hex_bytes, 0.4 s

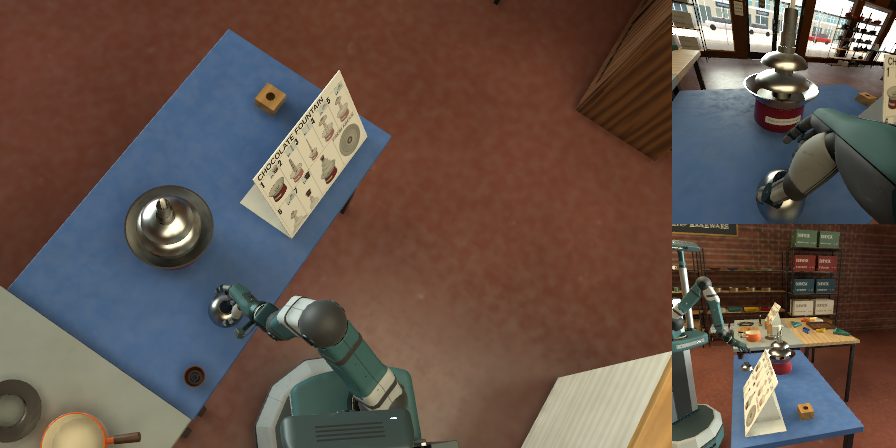R -50 1997 379, -52 84 -15, -27 0 96, 49, tips 15 3 125, 15 91 126, 6 43 74. Base. Camera 2131, 12 95 30, 99 -13 0

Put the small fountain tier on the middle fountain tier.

66F8A19817CD7FE8527DF800800800800800800800800800800800800
